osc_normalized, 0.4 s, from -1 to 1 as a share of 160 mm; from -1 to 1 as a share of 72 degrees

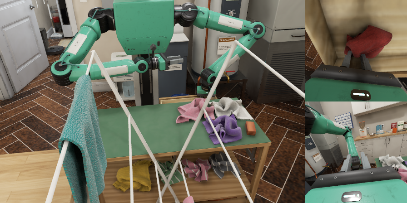R 325 160 1047, -17 99 0, 99 17 -1, 30. L 232 345 697, -12 0 -99, -23 -97 3, 30. Base. Camera 1498 -81 1531, -85 7 -53, 10 99 -4

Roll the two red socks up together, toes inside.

[0.000, 0.000, 0.000, 0.000, 0.000, 0.000, 0.45, 0.015, -0.004, 0.003, -0.003, 0.002, -0.001, 0.82, 0.000, 0.000, 0.000]
